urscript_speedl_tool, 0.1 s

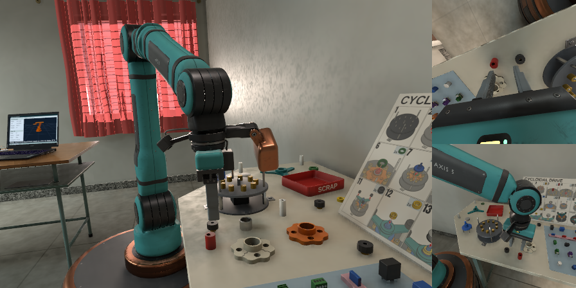R -18 213 509, 1 100 1, -4 -1 100, 40. Camera 282, -1 17 99, 100 6 0

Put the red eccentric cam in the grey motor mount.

speedl(in_tool([0.015, -0.032, 0.029, 0.02, 0.04, 0.04]), a=5)
rq_move(163)
